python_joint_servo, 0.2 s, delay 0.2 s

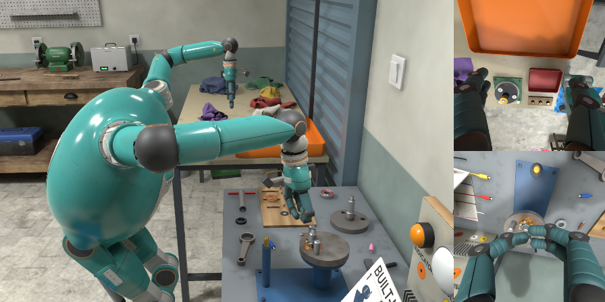R joints 127 95 -97 103 -80 81 110, 516 -393 201, 15 -5 -99, -21 97 -8, 0, tips 0 -10 129, 12 7 130, -12 8 131. L joints 125 122 -87 109 -72 100 -75, 362 499 252, 1 -1 -100, 0 -100 1, 126, tips 0 75 145, 12 -74 147, -12 -74 147. Torso joints 397. Base. Camera 343 -1220 726, 0 92 -38, 100 -1 -2
right.servo_j([2.213, 1.663, -1.697, 1.790, -1.397, 1.413, 1.918])
right.gripper.move(0.000)
right.move_thumb(0.000, -0.010, 0.129)
right.move_index(0.012, 0.007, 0.130)
right.move_middle(-0.012, 0.008, 0.131)
left.servo_j([2.181, 2.123, -1.516, 1.896, -1.263, 1.744, -1.310])
left.gripper.move(0.126)
left.move_thumb(0.000, 0.075, 0.145)
left.move_index(0.012, -0.074, 0.147)
left.move_middle(-0.012, -0.074, 0.147)
torso.move(0.397)
base.move(0.000, 0.000, 0.000)

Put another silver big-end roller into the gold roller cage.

right.servo_j([2.155, 1.656, -1.712, 1.807, -1.428, 1.343, 1.942])
right.move_thumb(0.000, -0.009, 0.129)
right.move_index(0.012, 0.006, 0.130)
right.move_middle(-0.012, 0.007, 0.131)
